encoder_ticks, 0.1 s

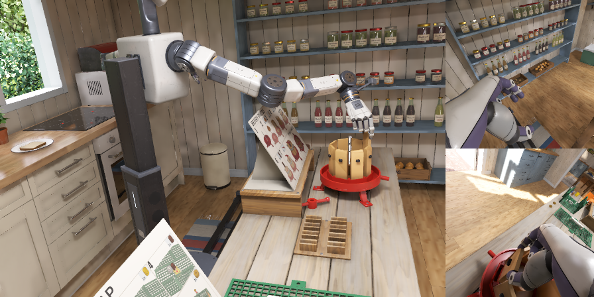R joints 41 54 -26 51 19 -92 113, 497 -723 235, 15 -12 -98, -61 -79 0, 27, tips 15 18 125, 15 75 125, 7 44 67, -10 42 60, -21 40 55. L joints 17 83 -24 122 60 -39 65, 520 316 379, 20 -46 -86, -97 -20 -12, 53, tips 15 -13 124, 24 -81 126, 7 -81 125, -10 -40 66, -21 -39 60. Torso joints 867. Base. Camera -824 -1459 744, 59 73 -34, 75 -66 -11
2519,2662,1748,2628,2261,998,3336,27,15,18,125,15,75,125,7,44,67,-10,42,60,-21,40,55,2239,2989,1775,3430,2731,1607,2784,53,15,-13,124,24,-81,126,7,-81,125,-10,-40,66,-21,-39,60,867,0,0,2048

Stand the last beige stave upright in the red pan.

2531,2654,1744,2606,2254,1007,3332,12,15,27,123,16,66,123,7,44,64,-10,43,57,-21,41,53,2239,2989,1775,3430,2731,1607,2784,53,14,-13,124,24,-81,126,6,-81,125,-10,-41,66,-22,-39,59,867,0,0,2048
